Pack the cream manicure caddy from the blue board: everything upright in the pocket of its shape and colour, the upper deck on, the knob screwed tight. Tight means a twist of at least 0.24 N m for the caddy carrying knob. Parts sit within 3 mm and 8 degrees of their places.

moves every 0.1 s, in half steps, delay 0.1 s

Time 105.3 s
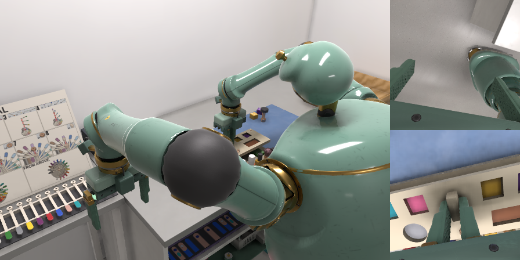C531 R529671500500600500578500562014e594596525 L458638385500600501575499566110e501564329

hold
hold
R502500499
R502492499
R502476499
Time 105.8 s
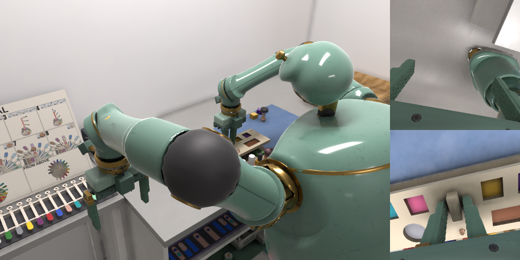C531 R529670500501600500578500562024e594596525 L458638385500600501575499566110e501564329

R507464502
R517466507
R540474515
R566484526
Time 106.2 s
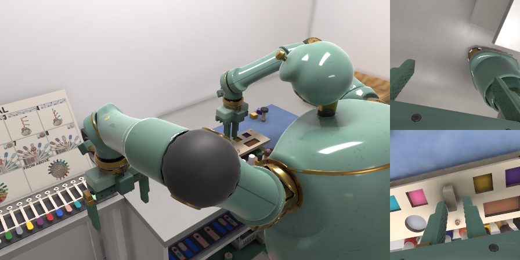C531 R531665501500600500578500562024e597592525 L458638385500600501575499566110e501564329

R586494535500500500532
R595502538
R600506541
R600506541
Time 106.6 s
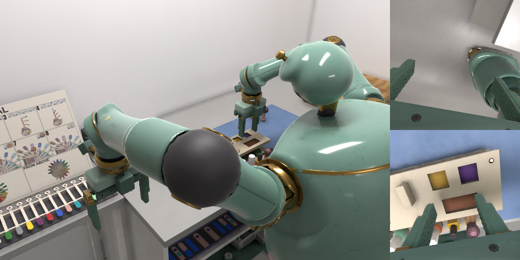C531 R549663509500600500578500562056e614592529 L458638385501600501575499566110e501564329

R600508541
R600510541
R602514540
R600514541
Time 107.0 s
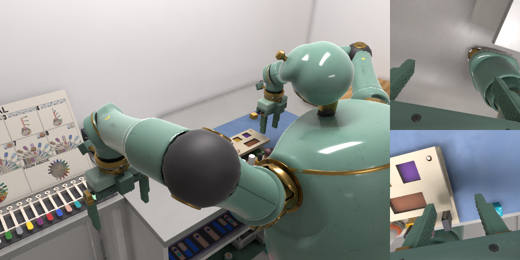C531 R570665518499600500578500562056e638598529 L458638385501600501575499566110e501564329

R600516541
R600516541
R600518541
R600520541
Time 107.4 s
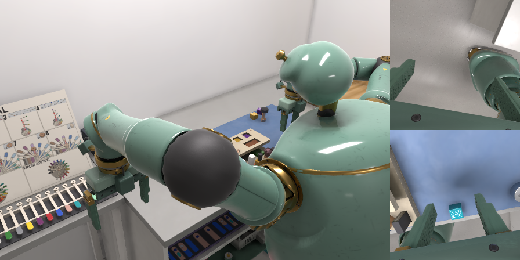C531 R588668525499600500578500562056e660608523 L458638385501600501575499566110e501564329

R598522541
R598526541
R590528535
R576530529e537540455
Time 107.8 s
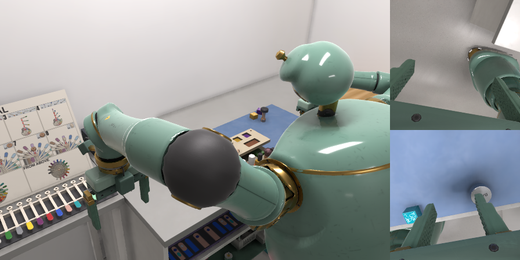C531 R610673535499600500578500562056e677620511 L458638385501600501575499566110e501564329

R553532522e526532467
R526534511
R507528504
hold
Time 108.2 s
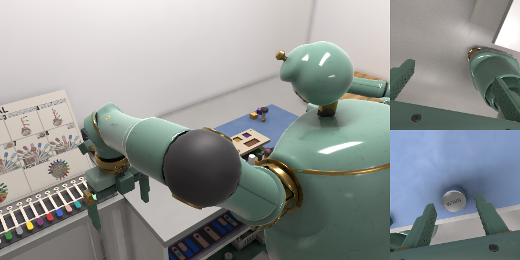C531 R619680539500600500578500562056e683626504 L458638385500600501575499566110e501564329

R500502500500500500500
hold
hold
R500508494
R499516490
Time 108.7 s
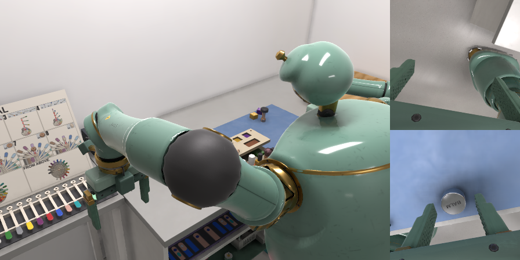C531 R619681539500600500578500562056e683626504 L458638385500600501575499566110e501564329

R500522492
R501522496
hold
R502504499
